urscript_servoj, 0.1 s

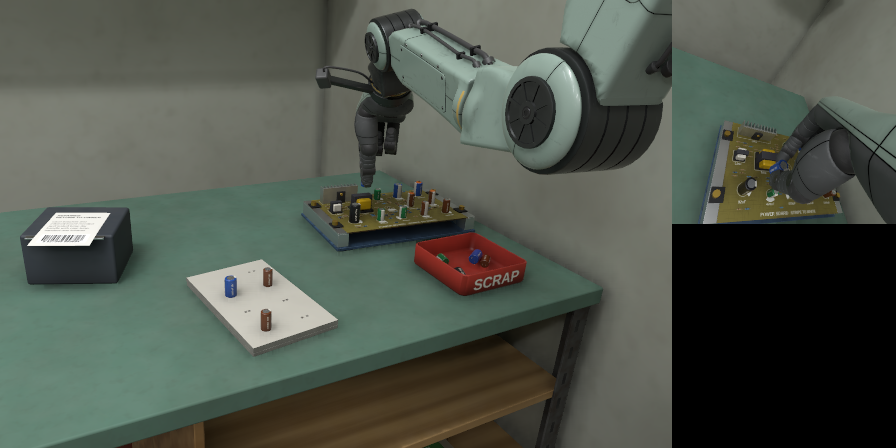R joints 1 15 85 -15 -65 25, 693 -41 894, 3 -1 -100, 92 -40 3, 2, tips 19 40 148, 22 70 150, 8 54 76, -13 52 67. Torso joints 761. Camera -141 365 1177, 85 -36 -38, -37 -93 5
servoj([0.0179, 0.2657, 1.4915, -0.2621, -1.1283, 0.4301])
rq_move(250)
set_thumb([0.019, 0.040, 0.148])
set_index([0.022, 0.070, 0.150])
set_middle([0.008, 0.054, 0.076])
set_ring([-0.013, 0.052, 0.067])
set_torso([0.761])

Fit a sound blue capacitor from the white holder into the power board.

servoj([0.0308, 0.3398, 1.3725, -0.4122, -1.1520, 0.6812])
rq_move(255)
set_thumb([0.020, 0.052, 0.145])
set_index([0.024, 0.058, 0.146])
set_middle([0.008, 0.053, 0.076])
